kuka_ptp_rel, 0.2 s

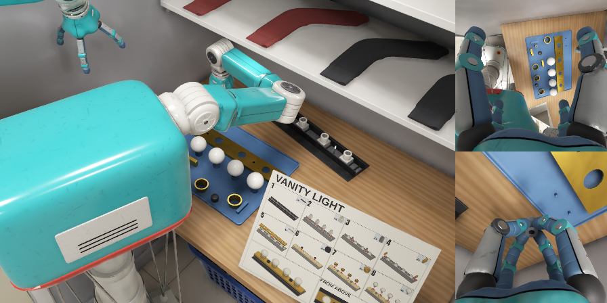R joints 0 67 -3 102 61 -89 -10, 352 -551 95, 7 -8 -99, 92 38 4, 9, tips 0 -10 123, 11 0 123, 0 12 123, -12 0 123. L joints 155 22 -92 88 136 -67 -122, 272 -140 510, 32 -19 -93, 78 -50 37, 126, tips 0 73 123, 73 0 123, 0 -73 123, -73 0 123. Torso joints 557. Base. Camera -698 70 1157, 58 -36 -73, -51 -86 2

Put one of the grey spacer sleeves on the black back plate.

R: PTP_REL {A1 -5.20, A2 0.93, A3 5.16, A4 -1.82, A5 1.30, A6 1.68, A7 3.10}
R: GRIP(0.0)
